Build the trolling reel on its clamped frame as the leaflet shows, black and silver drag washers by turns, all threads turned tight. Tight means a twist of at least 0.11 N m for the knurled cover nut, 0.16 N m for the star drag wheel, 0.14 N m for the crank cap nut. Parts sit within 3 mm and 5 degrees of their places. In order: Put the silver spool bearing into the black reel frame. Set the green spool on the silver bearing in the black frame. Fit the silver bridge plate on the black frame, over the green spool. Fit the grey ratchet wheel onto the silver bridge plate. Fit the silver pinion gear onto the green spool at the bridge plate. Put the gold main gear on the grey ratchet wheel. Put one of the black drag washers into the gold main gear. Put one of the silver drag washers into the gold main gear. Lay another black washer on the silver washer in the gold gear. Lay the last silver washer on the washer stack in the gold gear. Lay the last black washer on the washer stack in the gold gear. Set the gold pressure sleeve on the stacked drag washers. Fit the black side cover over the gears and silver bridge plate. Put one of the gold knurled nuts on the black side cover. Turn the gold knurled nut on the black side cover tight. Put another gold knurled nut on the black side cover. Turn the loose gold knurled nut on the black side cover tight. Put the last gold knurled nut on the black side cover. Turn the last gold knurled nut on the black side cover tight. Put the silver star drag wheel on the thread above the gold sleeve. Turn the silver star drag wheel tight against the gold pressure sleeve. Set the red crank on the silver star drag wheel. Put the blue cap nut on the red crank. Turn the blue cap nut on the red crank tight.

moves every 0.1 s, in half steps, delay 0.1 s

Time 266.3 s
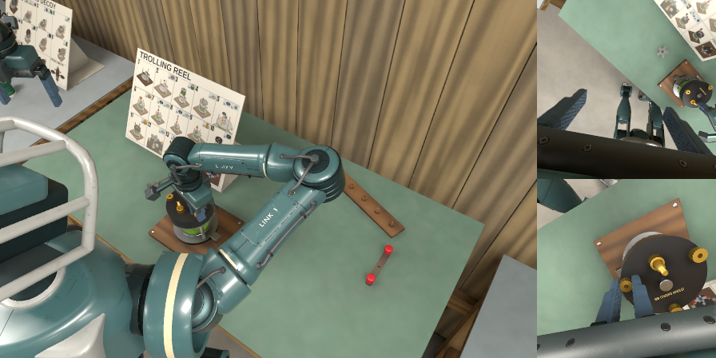C550 R447716399500600500450500587017e515647373 L364648428500600500599500489110e314613376

R498500501500616500500e496488499
R498500501501616502500
R498500501503614501500e495484498
R498500501502614499500
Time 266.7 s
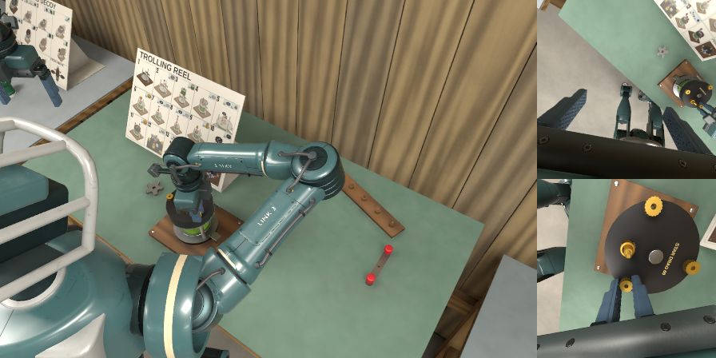C550 R447716399500600500531500595017e515645373 L364648428500600500599500489110e314613376

R499500503500614500500
R499500503500616500500e497484497
R499500503502612499500
R499500503502586499500
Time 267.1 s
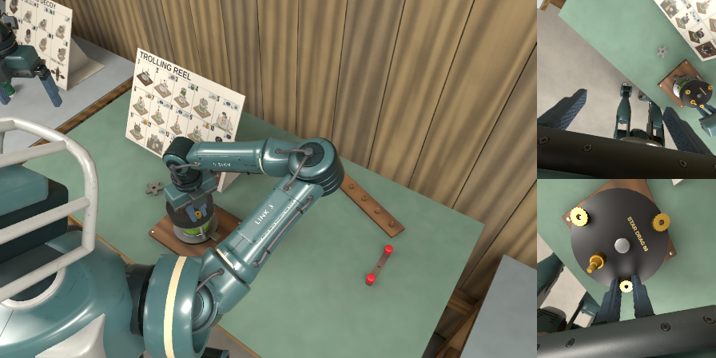C550 R447716399500600500590500543017e514642372 L363648428500600500599500489110e314613376

R501500502502556499500
R500500500500484500500
hold
hold
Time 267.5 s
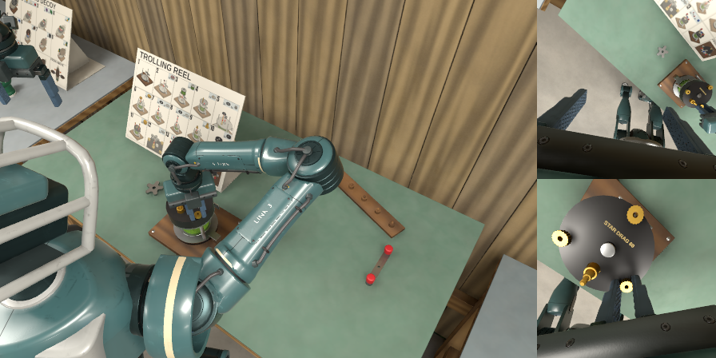C550 R447716399500600500593500536017e514642372 L363648428500600500599500489110e314613376

R500500500500500500500
hold
R500500500500516500500
R500500500500558500500e495488498
R500500500500600500500
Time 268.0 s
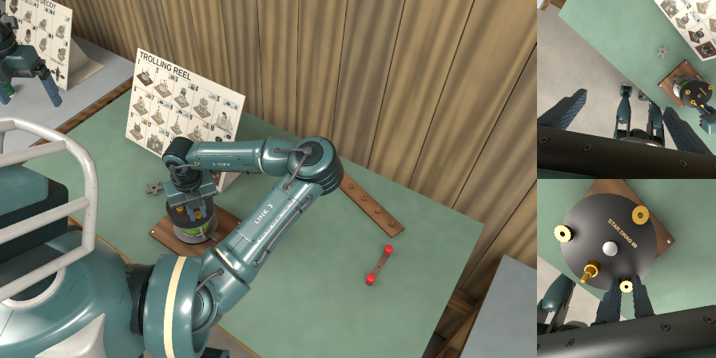C550 R447716399500600500596500528017e513641372 L363648428500600500599500489110e314613376

R500500500500620500500
R500500500500622500500e492478496
R500500500500622500500
R500500500502608499500
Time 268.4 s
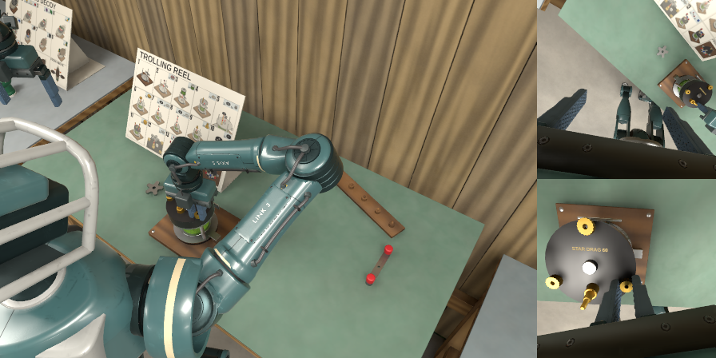C550 R447716399499600500585501447018e512637371 L364648428500600500599500489110e314613376

R500500500500564500500
R500500500500522500500
hold
hold
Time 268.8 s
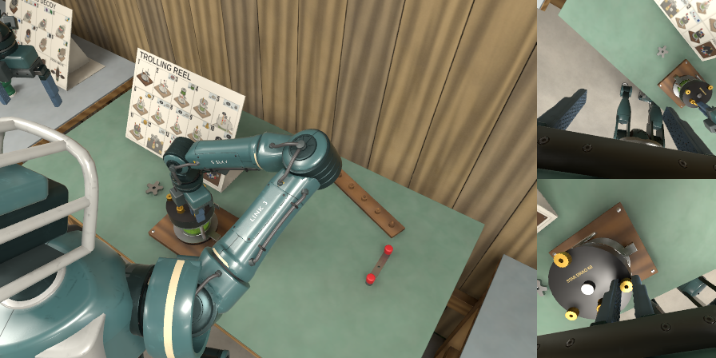C550 R447716399499600500558501419017e512636371 L363648428500600500599500489110e314613376

R500500500500500500523
hold
hold
hold
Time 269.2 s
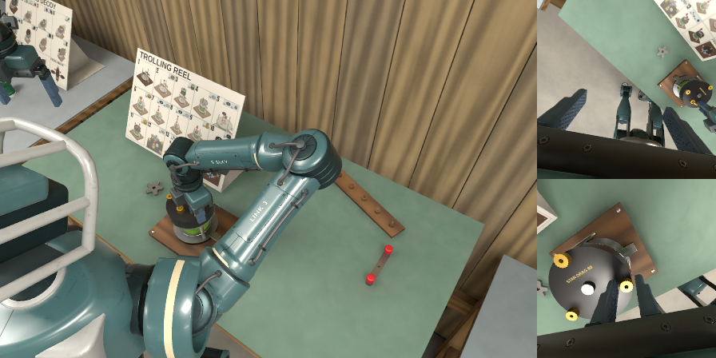C550 R447716399499600500558501419034e512636371 L363648428500600500599500489110e314613376

hold
hold
R500492500
R499468503500496500500
R495446508500486500500
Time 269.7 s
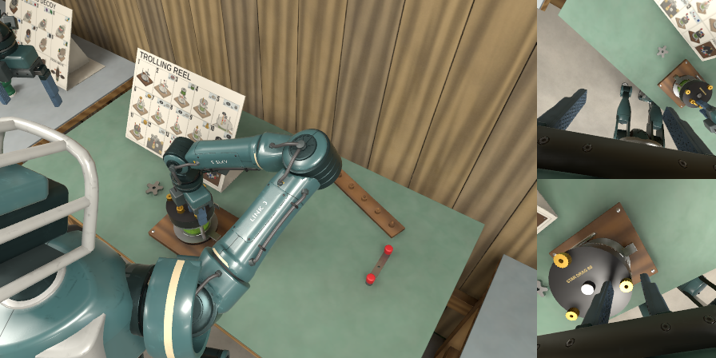C550 R447715399499600500558500419040e512635370 L363648428500600500599500489110e314613376

R483434523500470500500
R469440543499450498500
R453464564499432498500
R439488578500418500500e435510560
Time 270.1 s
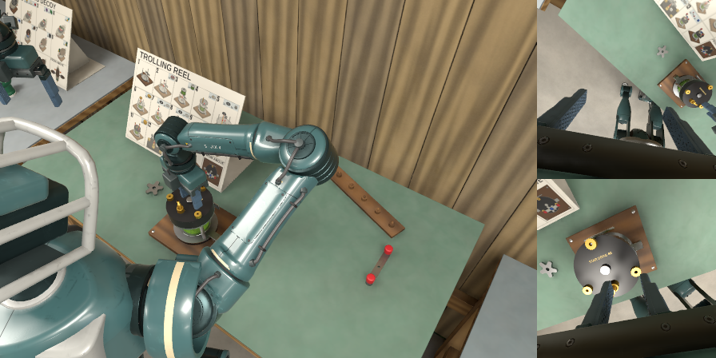C550 R442703406500600500578500438040e506633374 L364648428500600500599500489110e314613376

R435510579500412500500e432524563
R436524575500408500500e433534561
R440534569500406500500e434540554
R443540566501404502500e436542547
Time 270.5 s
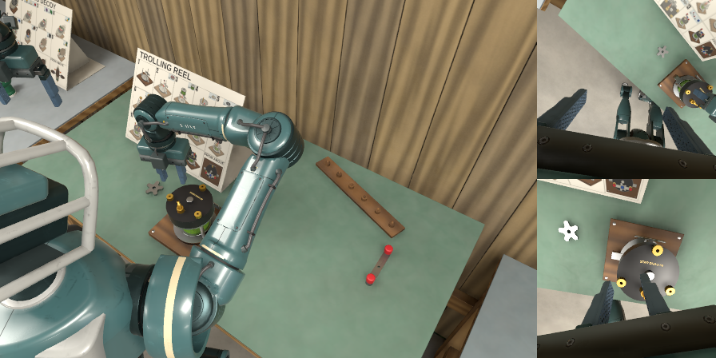C550 R429705422500600499600500497040e491639387 L363648428500600500599500489110e314613376

R446544562503406501500
R445550560503406501500
R445556559501406502500
R447564558501406502500
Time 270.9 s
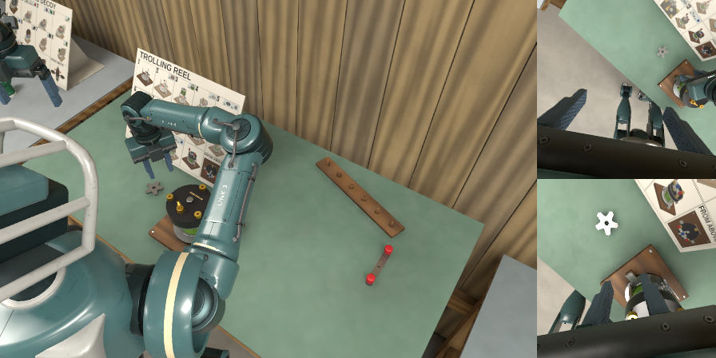C550 R417714435500600499579500561040e477650395 L363648428500600500599500489110e314613376

R448574555503406501500
R450582550502410499500
R459586540502422499500
R472584529503438501500
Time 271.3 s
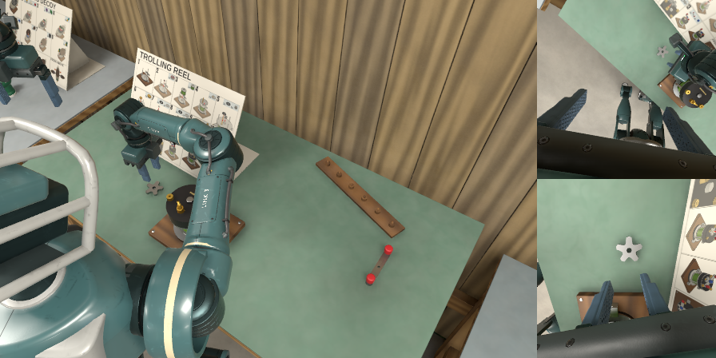C550 R406730445500600499525501597040e461664399 L363648428500600500599500489110e314613376

R485566518503460501500
R495544508502478499500
R499520503502490499500
hold
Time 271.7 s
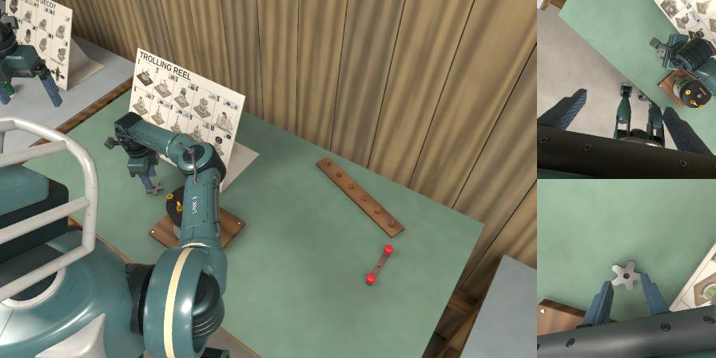C550 R403742448500600499498501600040e456671398 L363648428500600500599500489110e314613376

hold
hold
R502518499500500500526
R504532499
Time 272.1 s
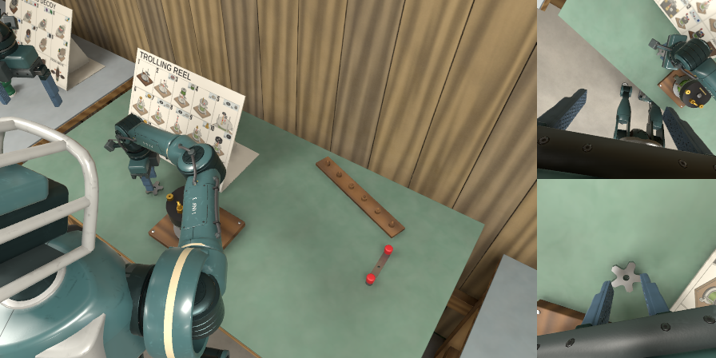C550 R403742448500600500498500600040e456671398 L363648428500600500599500489110e314613376

R504536499
R503528501
R500516500
hold
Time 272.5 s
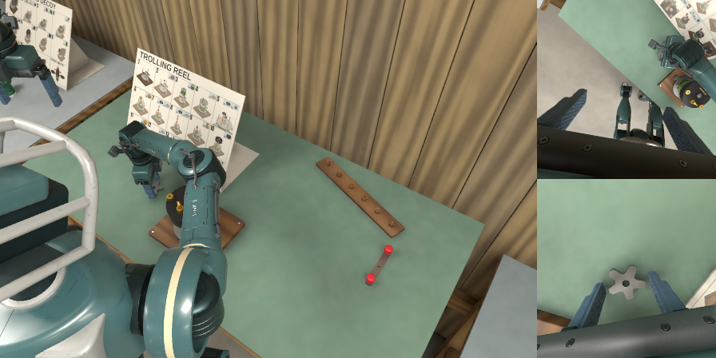C550 R404749448500600500498500600066e456675398 L363648428500600500599500489110e314613376

R500500500
R500500500
R500500500500500500480
hold
hold
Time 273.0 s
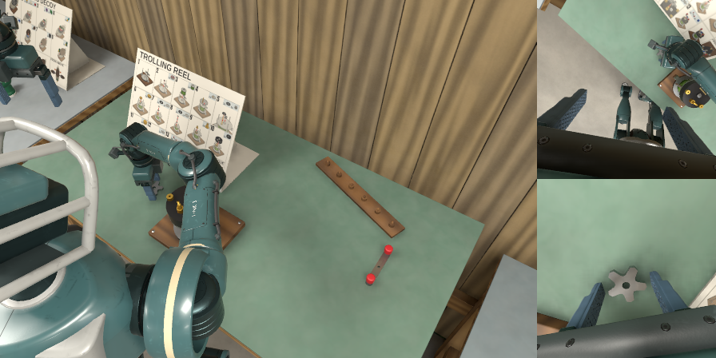C550 R404749448500600500498500600059e456675398 L363648428500600500599500489110e314613376

hold
hold
hold
R502472499500488500500
R506440493500472500490
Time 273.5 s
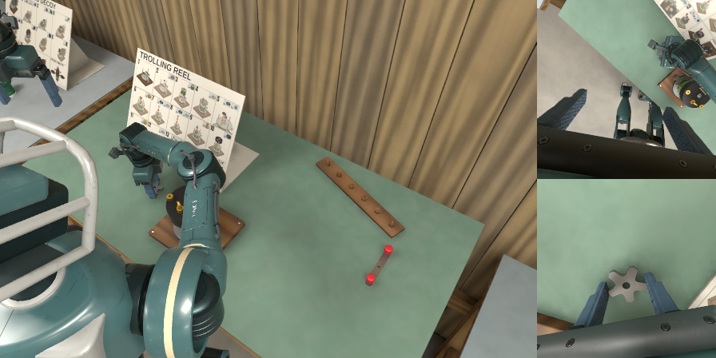C550 R404749448500600500497500600052e456674398 L363648428500600500599500489110e314613376

R516412479500446500500
R526400465500422500500
R533404456498408501500
R535418451497402499500
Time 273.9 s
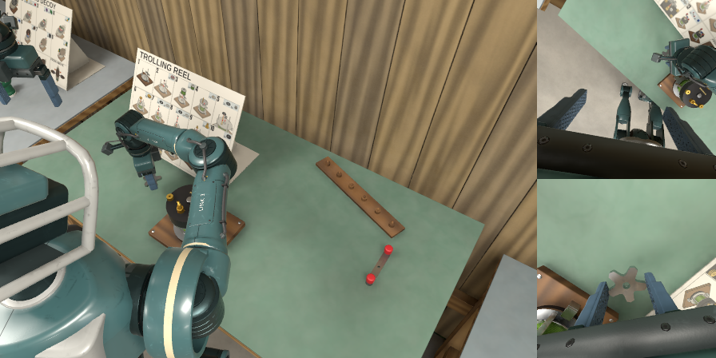C550 R408730443500600501454499589052e468662398 L363648428500600500599500489110e314613376

R537428448497400499500
R538434448497400499500e558460483
R540438445497400499500e560462478
R539442443497400499500
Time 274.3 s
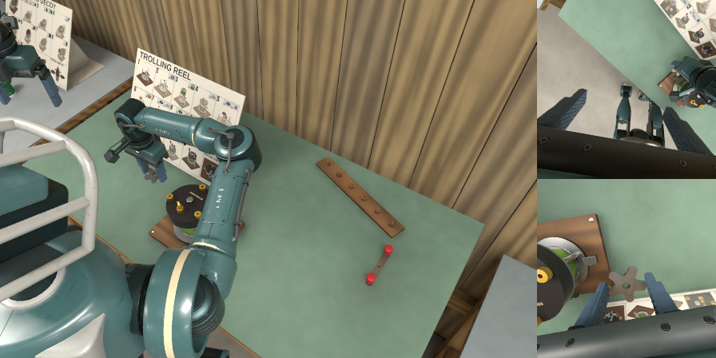C550 R416715433500600501407500536052e482653394 L363648428500600500599500489110e314613376

R542448440497402499500
R544448435497402499500
R549454429497404499500
R553460423497406499500
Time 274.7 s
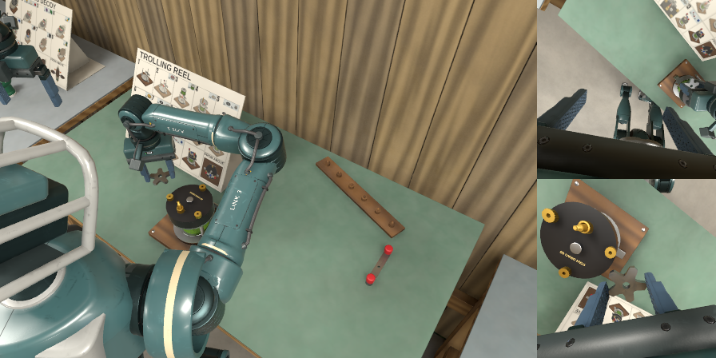C550 R425704420500600501406500467052e495649389 L363648428500600500599500489110e314613376

R552480428498420501500
R543500437498440501500e552502466
R527520458497460499500e533508479
R512530481497476499500
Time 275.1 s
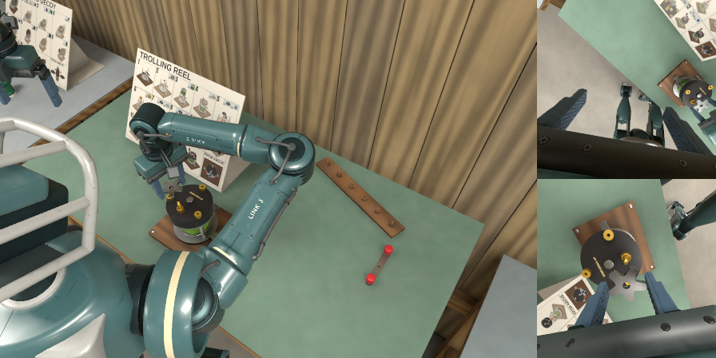C550 R434701406500600501435500424052e506650382 L364648428500600500599500489110e314613376

R504524492
hold
hold
R501500502500500500500
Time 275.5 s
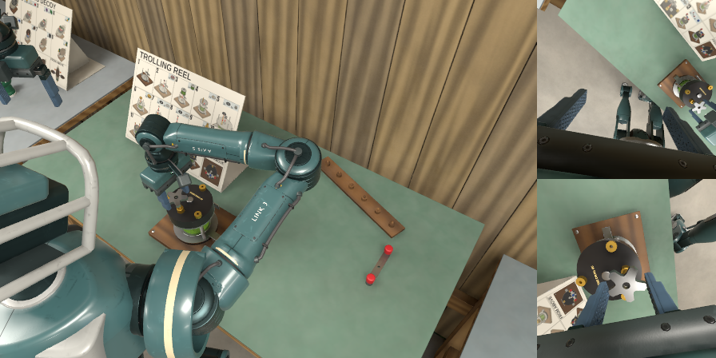C550 R435705404500600500441500419052e507652382 L363648428500600500599500489110e314613376

R501500502
hold
hold
R500510500
R502520499
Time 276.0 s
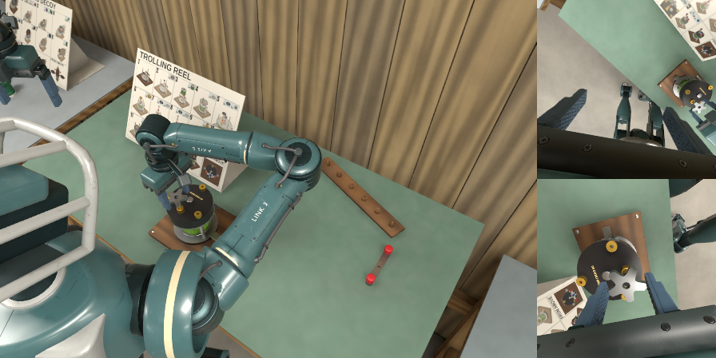C550 R435705404500600500441500419052e507652382 L363648428500600500599500489110e314613376

R502526499
R500524500
R500524500
R500520500
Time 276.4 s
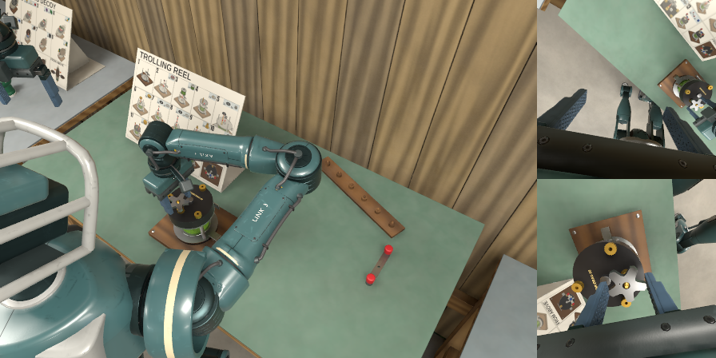C550 R436711404500600500441500419052e507655383 L363648428500600500599500489110e314613376

R500512500
hold
hold
R500502500500550500500
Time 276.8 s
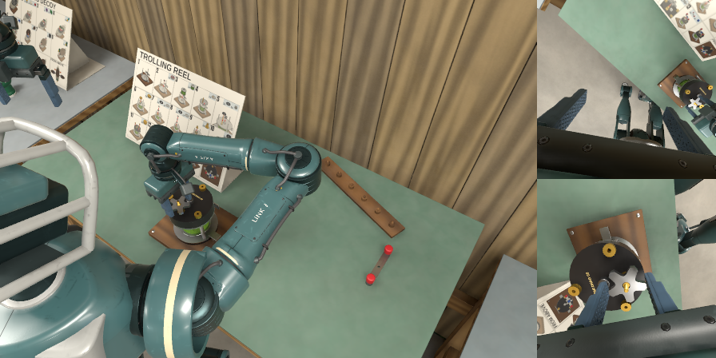C550 R436712404500600500441500419052e507656383 L363648428500600500599500489110e314613376

R500502500500598500500
R500502500500620500500e499488498
R500502500500622500500
R500502500500622500500e497482497
